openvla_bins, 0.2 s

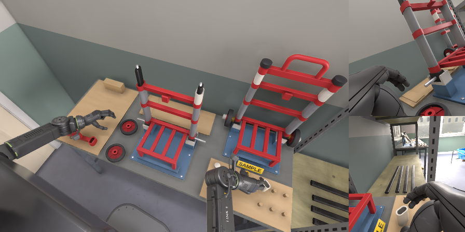R 305 233 734, 44 -5 90, 79 49 -36, 54, tips 12 6 105, 20 73 106, 5 73 105, -9 34 55, -18 34 49. L -319 31 916, 63 34 70, -58 81 13, 60, tips 13 -3 104, 19 -75 105, 5 -76 105, -8 -34 55, -18 -33 50. Base. Camera 890, 0 -56 -83

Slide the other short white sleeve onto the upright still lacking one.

143 146 133 128 141 152 172 128 128 128 128 128 128 128 128 128 128 128 128 128 128 128 128 128 128 128 128 128 192 128 128 128 128 128 128 128 128 128 128 128 128 128 128 128 128 128 128
